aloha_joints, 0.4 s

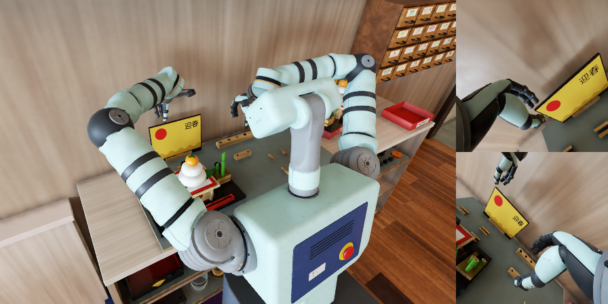R joints 143 69 -98 122 -115 87 -122, 476 -109 1081, 1 1 -100, 100 -1 1, 56, tips 12 5 104, 18 73 105, 4 74 106. L joints 132 52 -103 85 -114 75 -135, 647 110 1060, 4 1 -100, -100 -6 -4, 22, tips 13 -22 105, 20 -57 105, 5 -57 105. Torso joints 163. Base. Camera -181 393 1584, 64 -45 -62, -54 -84 5
[2.305, 0.915, -1.802, 1.475, -1.982, 1.307, -2.354, 0.27, 0.013, -0.022, 0.105, 0.020, -0.057, 0.105, 0.005, -0.057, 0.105, 2.500, 1.204, -1.718, 2.126, -2.005, 1.513, -2.127, 0.70, 0.012, 0.005, 0.104, 0.018, 0.073, 0.105, 0.004, 0.074, 0.106, 0.163, 0.000, 0.000, 0.000]

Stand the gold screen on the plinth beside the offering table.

[2.223, 0.685, -1.763, 1.197, -1.959, 1.233, -2.420, 0.27, 0.013, -0.022, 0.105, 0.020, -0.057, 0.105, 0.005, -0.057, 0.105, 2.536, 1.487, -1.821, 2.130, -2.074, 1.633, -2.289, 0.70, 0.013, 0.005, 0.104, 0.018, 0.073, 0.105, 0.004, 0.074, 0.106, 0.163, 0.000, 0.000, 0.000]
